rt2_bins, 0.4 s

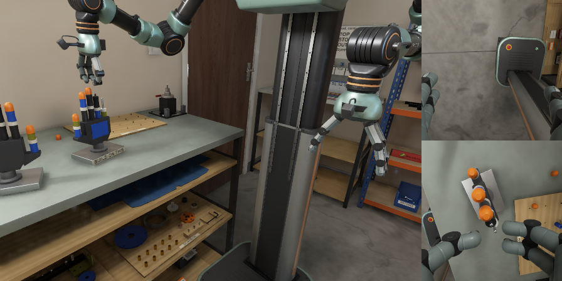R 436 -413 1090, 0 -9 -100, 1 -100 9, 22, tips 0 -20 130, 12 19 130, -12 18 131. L 150 261 998, 0 0 -100, 0 -100 0, 126, tips 0 75 145, 12 -74 147, -12 -74 147. Base. Camera 744 417 1226, -66 -66 -36, -71 70 4

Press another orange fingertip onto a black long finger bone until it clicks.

0 116 100 122 130 128 119 210 128 128 128 128 128 128 128 128 128 128 128 128 128 128 128 0 128 128 128 128 128 128 128 128 128 128 128 128
